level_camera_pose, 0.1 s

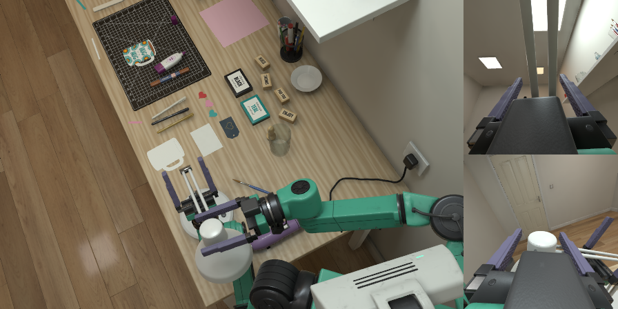R -156 989 264, -95 11 -29, -23 35 91, 80. L -214 1028 432, -20 -85 49, 93 0 37, 80. Camera 1423, -9 91 41, 100 10 0
R461747316405511471477535591080 L446757358480415549593500537080

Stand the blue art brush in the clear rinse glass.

R464746317405513471477534591080 L449770356481419556594501533080
